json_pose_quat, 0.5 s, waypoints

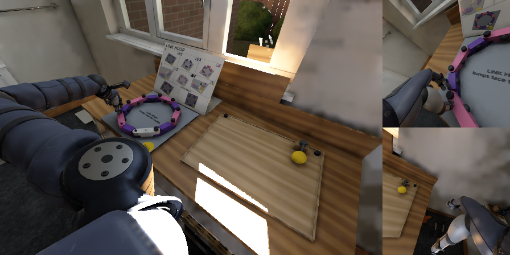R 500 -97 1061, 0 0 -100, 100 0 0, 96, tips 15 -12 123, 21 106 124, 4 106 125, -13 107 122, -28 104 102. L 162 813 797, 0 0 -100, -35 -94 0, 31, tips 15 -23 125, 24 -70 126, 6 -70 126, -10 -40 66, -21 -40 59. Head 56 43. Camera 97 69 1283, 41 60 -68, 83 -56 0
{"right": {"position": [0.500, -0.097, 1.061], "rotation": [0.001, -0.707, -0.707, 0.000], "gripper": 0.096, "thumb": [0.015, -0.012, 0.123], "index": [0.021, 0.106, 0.124], "middle": [0.004, 0.106, 0.125], "ring": [-0.013, 0.107, 0.122], "little": [-0.028, 0.104, 0.102]}, "left": {"position": [0.162, 0.813, 0.797], "rotation": [0.001, 0.984, -0.177, 0.001], "gripper": 0.031, "thumb": [0.015, -0.023, 0.125], "index": [0.024, -0.070, 0.126], "middle": [0.006, -0.070, 0.126], "ring": [-0.010, -0.040, 0.066], "little": [-0.021, -0.040, 0.059]}, "head": [0.974, 0.754]}

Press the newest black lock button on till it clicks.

{"left": {"position": [0.162, 0.813, 0.790], "gripper": 0.032, "thumb": [0.015, -0.024, 0.125], "index": [0.024, -0.069, 0.126], "middle": [0.006, -0.070, 0.125]}, "head": [0.971, 0.755]}
